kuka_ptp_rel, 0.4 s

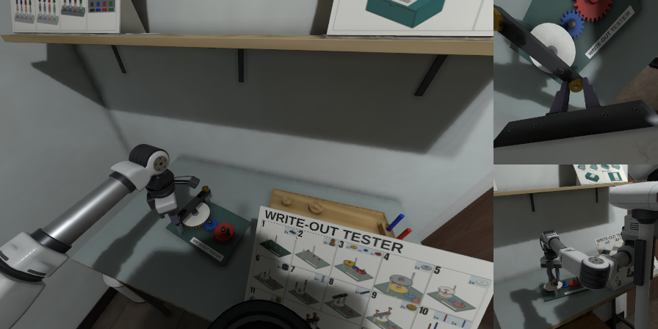R joints -106 94 79 120 81 98 39, 526 294 1010, -1 0 -100, -81 -58 1, 25. Torso joints 670. Base. Camera 255 15 1473, 77 14 -63, 17 -98 0

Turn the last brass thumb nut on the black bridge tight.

PTP_REL {A1 0.20, A2 -0.98, A3 -0.26, A4 -0.04, A5 0.59, A6 0.72, A7 47.14}
GRIP(0.0)
SET_torso({t1 1.6})
